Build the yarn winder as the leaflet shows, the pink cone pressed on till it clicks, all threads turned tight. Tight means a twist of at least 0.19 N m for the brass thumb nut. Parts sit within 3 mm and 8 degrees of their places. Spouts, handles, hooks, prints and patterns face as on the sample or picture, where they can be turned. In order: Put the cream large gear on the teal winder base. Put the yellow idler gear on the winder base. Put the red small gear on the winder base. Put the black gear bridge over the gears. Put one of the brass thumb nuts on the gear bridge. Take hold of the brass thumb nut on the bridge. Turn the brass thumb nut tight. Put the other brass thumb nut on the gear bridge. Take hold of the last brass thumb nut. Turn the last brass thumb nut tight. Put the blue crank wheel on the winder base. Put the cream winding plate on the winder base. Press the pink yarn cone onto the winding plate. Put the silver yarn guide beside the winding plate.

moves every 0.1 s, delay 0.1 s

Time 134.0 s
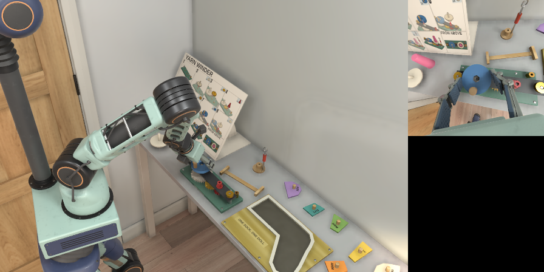C539 R498770543529584545585500447077e486640459

R500503501
R501502502
R501502502500499500500
R501502503500498499500
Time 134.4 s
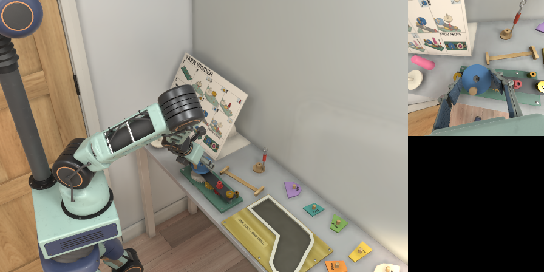C539 R498771543529583547584501446077e488644456

R501501502500494499500
R501500502500491499500
R502500501500492499500
R501500501500494499500
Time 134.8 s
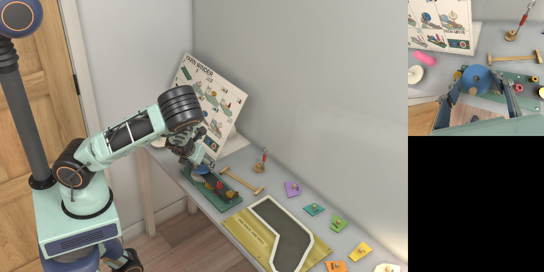C539 R498771543525583549589500454077e488644456

R501501501498497500500
R501501502497500502500
R501501501495501502500
R501500501495501502500
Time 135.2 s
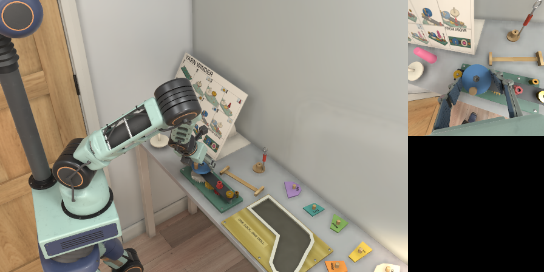C539 R499772543522586547590500457077e486641458

R500500501497502502500
R500500500499502501500
R500502500
R500504500500501500500
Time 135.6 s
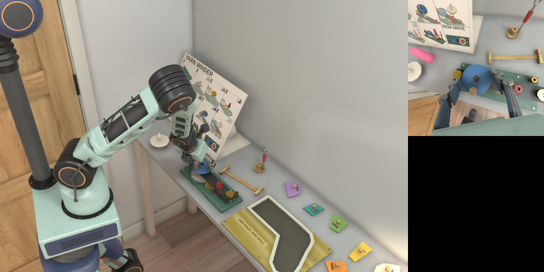C539 R499772543521588543589500455077e483636465

hold
hold
hold
R500501500500502500500
R500502500500505500500
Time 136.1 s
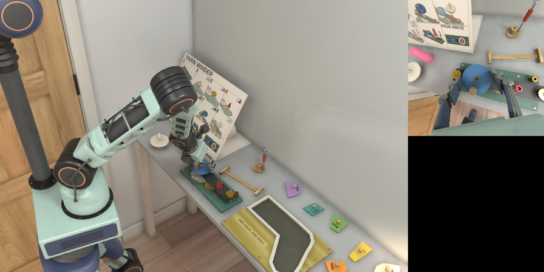C539 R499772543522588543589500455077e484637465

R500503500500507500500
R500504500500507500500
R500506500
R500509500
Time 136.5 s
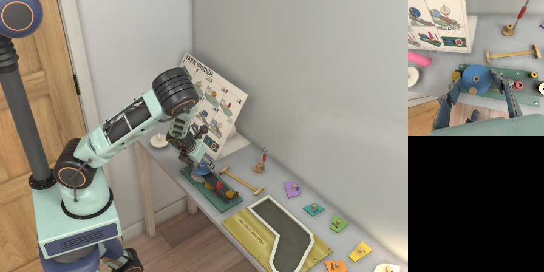C539 R499773543526588541585500447077e485639466

R500511500
R500510500
R500508500
hold
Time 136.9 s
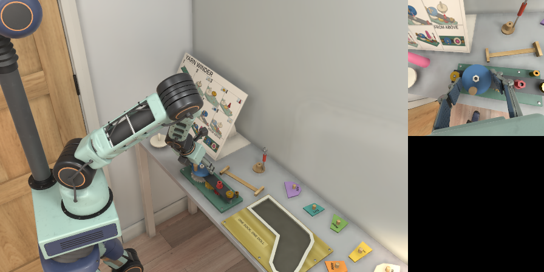C539 R499775543526587541584500446077e488642465

hold
R500504500
R500501500499501501514
R500500500
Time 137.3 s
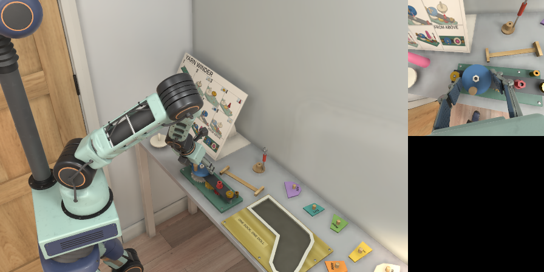C539 R499775543526588541584500446077e487642465

hold
hold
hold
hold
R498493501
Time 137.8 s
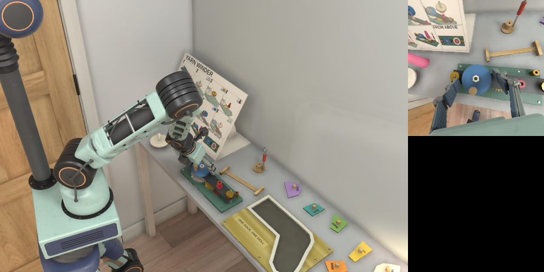C539 R499775543526588540584500446092e487641466

R496486504499501500460
R487482514496506502460
R478481526493511505460
R472487535492513506460e462478558
